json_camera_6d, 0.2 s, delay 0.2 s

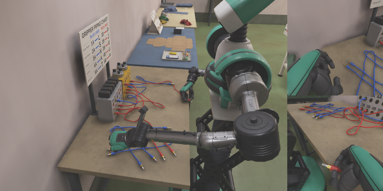R 309 44 1479, 20 98 7, -91 21 -35, 1, tips 18 33 106, 19 55 108, 7 44 71, -10 40 63, -21 39 57. L -82 198 893, 10 48 87, 98 11 -18, 13, tips 18 -27 106, 17 -67 108, 6 -43 74, -10 -40 66, -22 -39 59. Base. Camera 818, 0 -85 -53
{"right": {"position": [0.309, 0.044, 1.479], "rotation": [0.354, -0.002, -0.935, -0.914, 0.212, -0.346], "gripper": 0.001, "thumb": [0.018, 0.033, 0.106], "index": [0.019, 0.055, 0.108], "middle": [0.007, 0.044, 0.071], "ring": [-0.010, 0.040, 0.063], "little": [-0.021, 0.039, 0.057]}, "left": {"position": [-0.082, 0.198, 0.893], "rotation": [0.185, -0.868, 0.461, 0.978, 0.114, -0.177], "gripper": 0.013, "thumb": [0.018, -0.027, 0.106], "index": [0.017, -0.067, 0.108], "middle": [0.006, -0.043, 0.074], "ring": [-0.010, -0.040, 0.066], "little": [-0.022, -0.039, 0.059]}, "base": [0.000, 0.000, 0.000]}

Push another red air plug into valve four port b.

{"right": {"position": [0.288, -0.024, 1.457], "rotation": [0.348, -0.003, -0.937, -0.917, 0.206, -0.341], "gripper": 0.000, "thumb": [0.019, 0.042, 0.102], "index": [0.022, 0.043, 0.102], "middle": [0.007, 0.044, 0.066], "ring": [-0.010, 0.040, 0.059], "little": [-0.021, 0.040, 0.053]}, "left": {"position": [-0.082, 0.198, 0.893], "rotation": [0.184, -0.868, 0.461, 0.978, 0.114, -0.177], "gripper": 0.013, "thumb": [0.018, -0.027, 0.106], "index": [0.017, -0.067, 0.108], "middle": [0.006, -0.043, 0.074], "ring": [-0.010, -0.040, 0.066], "little": [-0.022, -0.039, 0.059]}, "base": [0.000, 0.000, 0.000]}
